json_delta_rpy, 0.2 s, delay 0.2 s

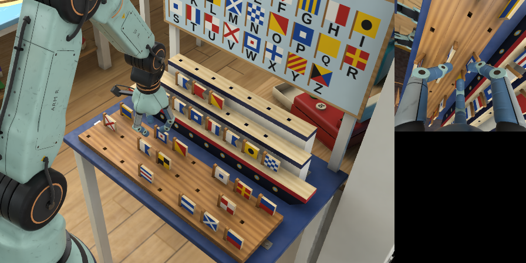R 379 96 873, 8 5 -100, 100 0 8, 35, tips 0 -25 147, 22 13 146, -22 13 147. Base. Camera -236 -592 1733, 55 47 -69, 67 -74 2

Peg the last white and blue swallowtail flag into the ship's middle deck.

{"arm": {"position": {"x": -1.7, "y": 0.6, "z": -11.3}}}
